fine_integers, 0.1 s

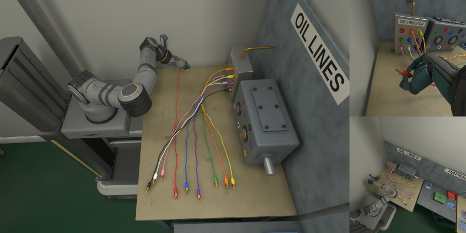R 441 220 110, 27 49 -83, 82 -57 -7, 2, tips 15 28 90, 16 48 91, 5 38 53. Base. Camera 431 -516 810, -5 54 -84, 100 -1 -7
44088,22018,11036,-24298,-12473,-6867,249,1513,2768,8971,1558,4788,9124,543,3767,5299,0,0,0

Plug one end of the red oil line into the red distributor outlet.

47906,21340,14646,-26381,-8691,-7441,0,1613,3702,8538,1724,3945,8682,543,3728,5304,14,7,1
